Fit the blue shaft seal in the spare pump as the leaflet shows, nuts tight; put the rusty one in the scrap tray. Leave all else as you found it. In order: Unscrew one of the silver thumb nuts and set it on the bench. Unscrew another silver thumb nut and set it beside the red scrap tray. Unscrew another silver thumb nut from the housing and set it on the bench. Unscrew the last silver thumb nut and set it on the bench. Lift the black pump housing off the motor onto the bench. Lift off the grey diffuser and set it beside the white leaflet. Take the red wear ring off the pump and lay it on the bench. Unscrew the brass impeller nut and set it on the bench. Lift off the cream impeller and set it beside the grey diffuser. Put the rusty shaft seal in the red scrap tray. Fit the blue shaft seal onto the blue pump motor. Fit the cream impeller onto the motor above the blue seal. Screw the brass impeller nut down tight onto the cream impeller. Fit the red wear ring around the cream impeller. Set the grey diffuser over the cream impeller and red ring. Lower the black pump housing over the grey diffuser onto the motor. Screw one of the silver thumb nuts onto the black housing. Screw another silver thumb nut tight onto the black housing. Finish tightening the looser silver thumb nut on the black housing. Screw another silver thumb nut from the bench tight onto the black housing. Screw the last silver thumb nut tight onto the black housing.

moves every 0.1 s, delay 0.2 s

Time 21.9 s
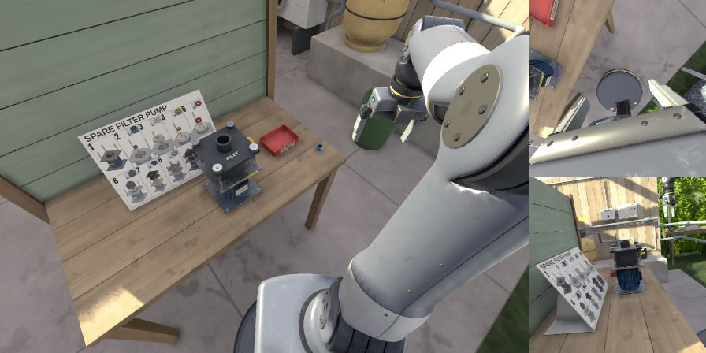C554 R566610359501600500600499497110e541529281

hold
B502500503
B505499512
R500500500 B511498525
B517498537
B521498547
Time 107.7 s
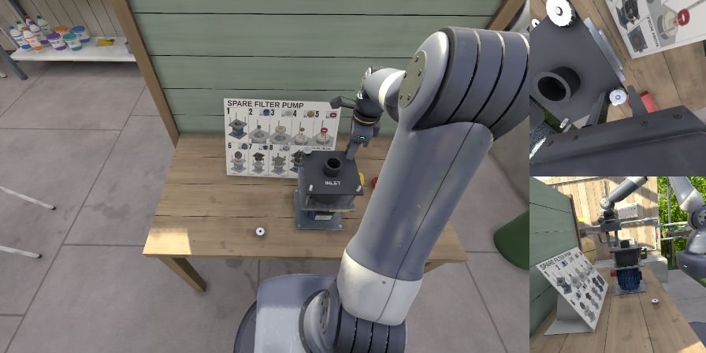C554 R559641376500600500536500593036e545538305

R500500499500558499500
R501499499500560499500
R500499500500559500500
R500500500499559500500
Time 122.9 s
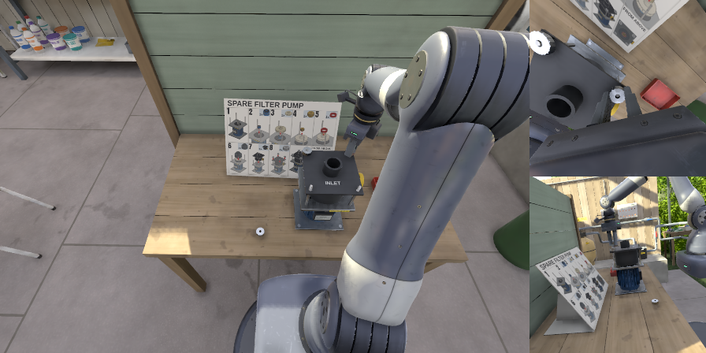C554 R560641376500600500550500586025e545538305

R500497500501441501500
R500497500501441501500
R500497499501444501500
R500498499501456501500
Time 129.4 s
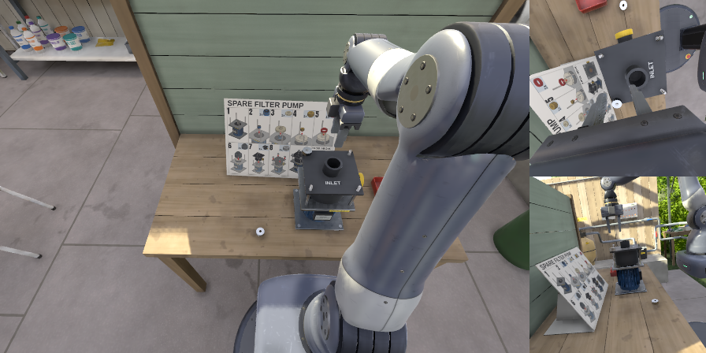C554 R540622372500600500497500400044e538532292

R479531507500512501500
R493539502500506500500
R499534500501503500500
R500523499
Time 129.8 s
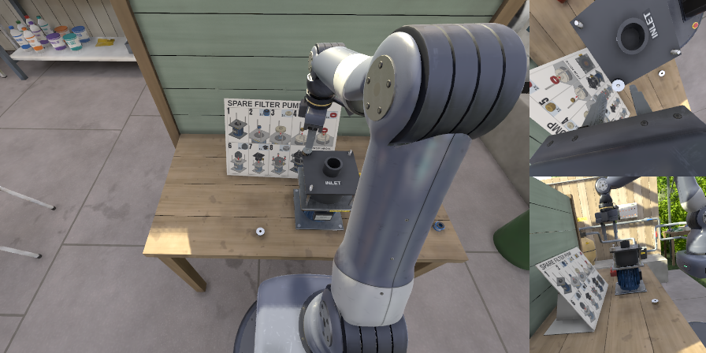C554 R527631376500600499474499403044e533535299

R501514499
R501509499
R501504499
hold
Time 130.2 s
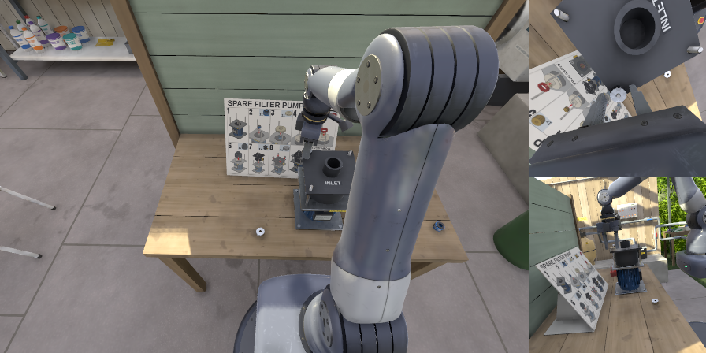C554 R527641376500600500472500404044e532537304

hold
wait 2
R500499499500500500492
R499499499499500500460
R499500499499500500462
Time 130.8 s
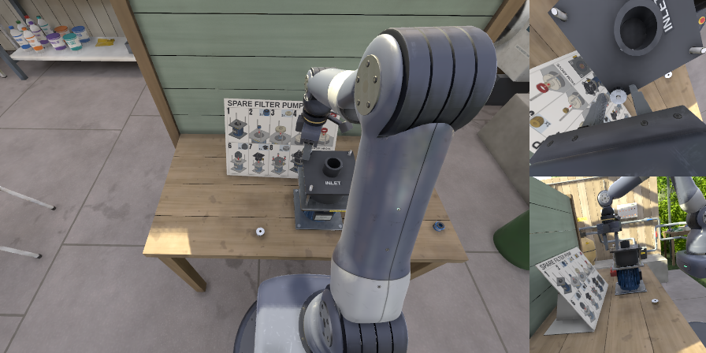C554 R527642376500600500472500404043e532538305

hold
hold
R500500499501498500500
R500500499501491501500
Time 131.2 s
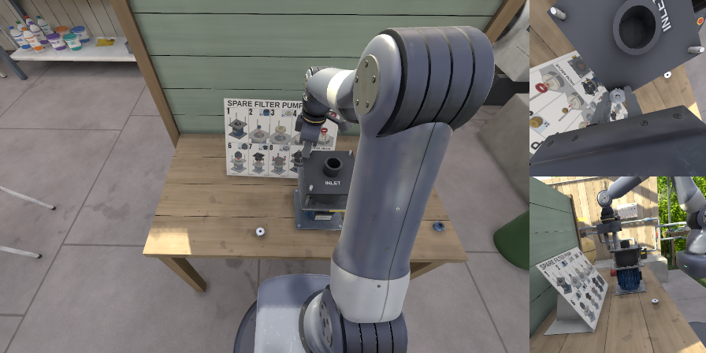C554 R526642376500600499472500404026e532538305

R500500499500481501500
R500500499500464500500
R500500499500449500500
R500500499500443501500
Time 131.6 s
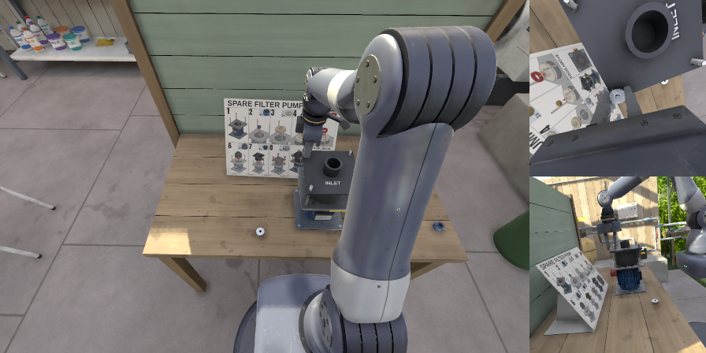C554 R526642376500600500495500400026e532538305

R500500500500441501500
R500500500500441501500
R500500500500441501500
R500500500500442501500
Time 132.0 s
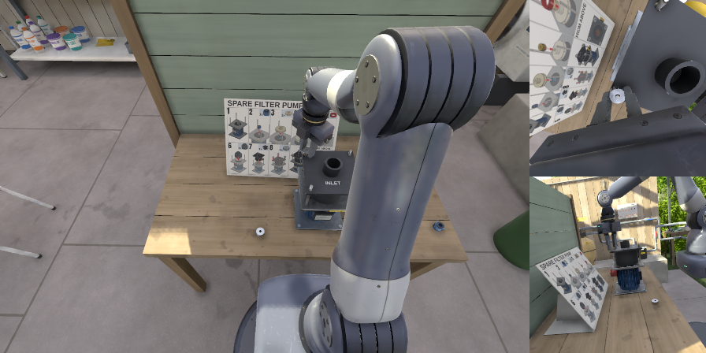C554 R526642376500600500572500431025e532538305

R500500500501442501500
R500500500500442502500
R500500500500441502500
R500500500500441501500
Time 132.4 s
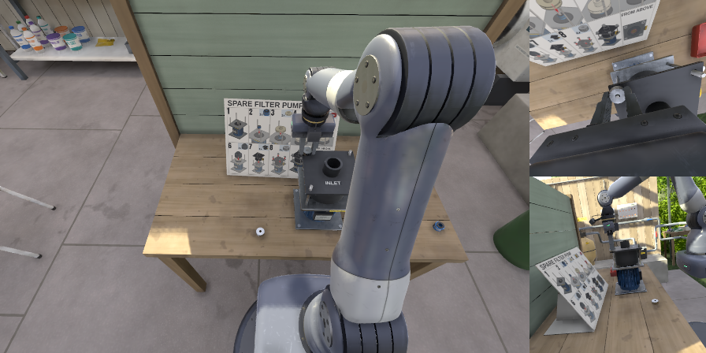C554 R526642376501600500599499512025e532538305

R500500500500441501500
R499500500500442502500
R499500500500440502500
R499500500500441501500
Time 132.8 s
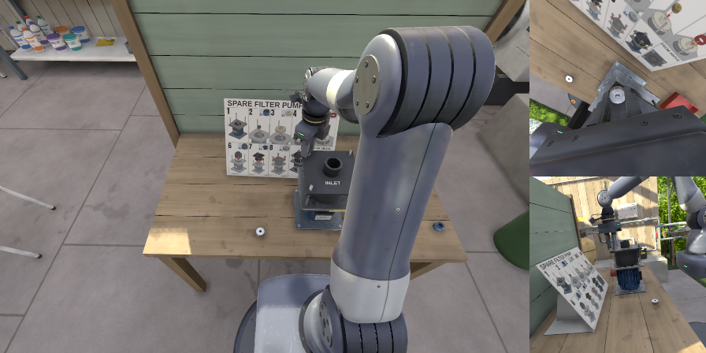C554 R527642376501600500552500585025e532538305

R499500500500442501500
R499500499500441501500
R499500499500441501500
R499500499500441502500
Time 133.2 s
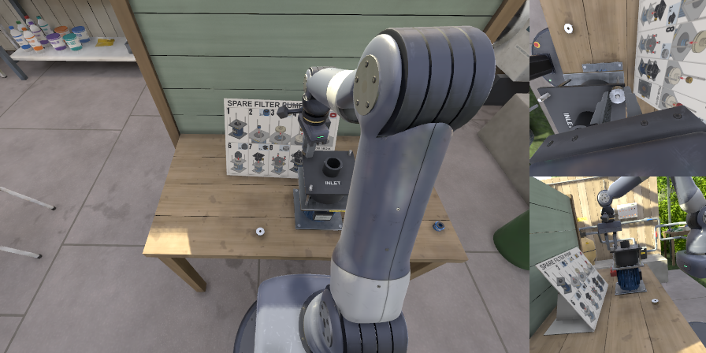C554 R527642376501600500466500594025e532538305

R499500499500444502500
R499500499500458501500
R500500499500473501500
R500500499500487501500
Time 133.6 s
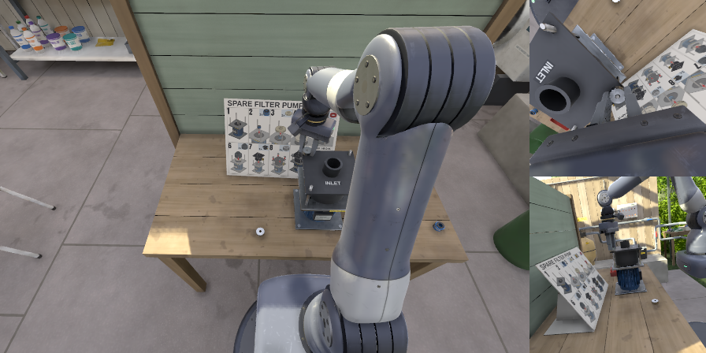C554 R526642376501600500407501537025e532538305

hold
hold
R500500499500510501511
R500500499500523501500
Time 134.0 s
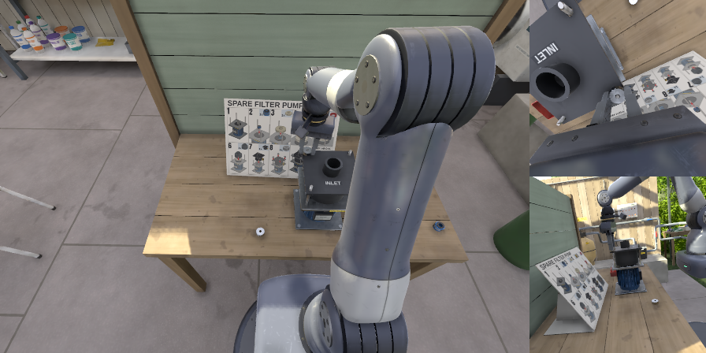C554 R527642376501600500402501520025e532538305

R500500499500539501500
R500499499500552500500
R500499499500557500500
R500499499499558500500
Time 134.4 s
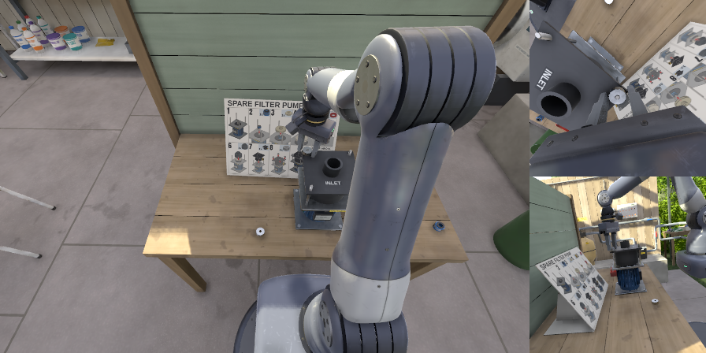C554 R526642376500600500420500560036e532538305

R501499500499559500500
R501500500500559499500
R501500499500559499500
R500499499499559500500
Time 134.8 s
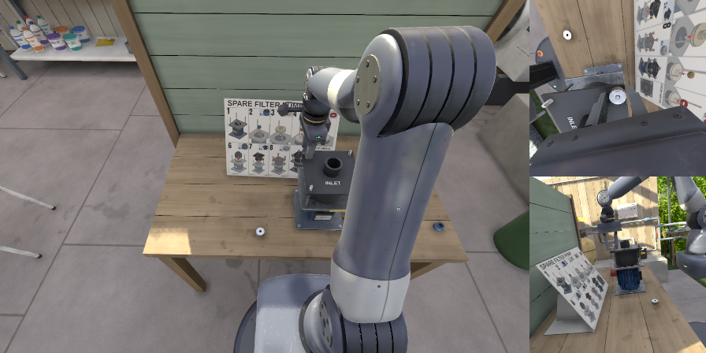C554 R526642376500600500496500600036e532538305

R500499499499558500500
R501500499500559499500
R501500499500559499500
R500499499500559500500
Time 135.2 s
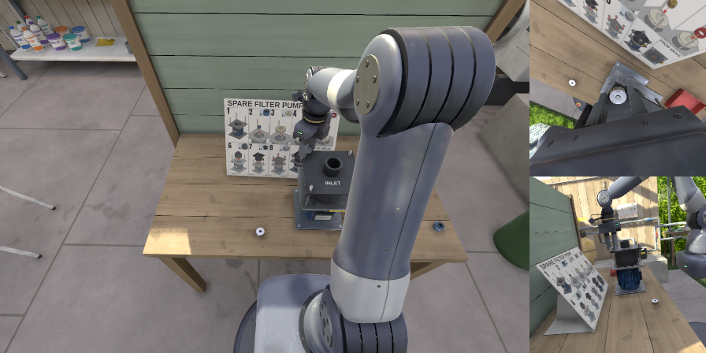C554 R526642376500600500576500565036e532538305

R500499500500559500500
R501499500499558500500
R501500499499558500500
R500500499500558500500
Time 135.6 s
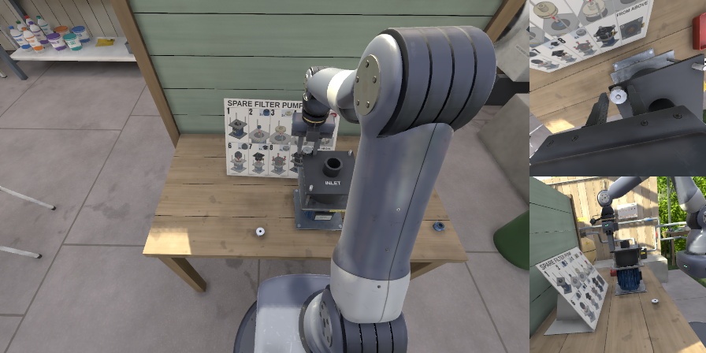C554 R526642376500600500598500481036e532538304

R500499499500559499500
R500499499500559499500
R501500499500559500500
R501500499500559500500
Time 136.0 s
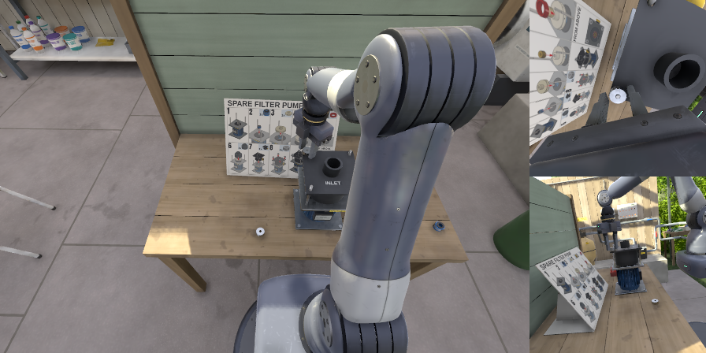C554 R526642376500600500548500412036e532538305

R501499499499559500500
R500499500499558500500
R500499500500558499500
R500500499500556499500
